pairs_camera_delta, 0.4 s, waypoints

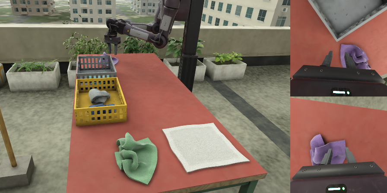R -270 -378 1816, -7 87 49, 90 -16 40, 42. L -239 -324 1605, -5 88 47, -91 -24 35, 39. Base. Camera 1391, 5 -88 -47

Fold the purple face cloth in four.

R: position x=-4 y=+44 z=+25 rotation rx=-0.8 ry=-1.4 rz=-1.1 | L: position x=+1 y=+1 z=+1 rotation rx=-0.1 ry=+0.1 rz=-0.1 | base forward=+0 left=+0 turn_left=+0.0
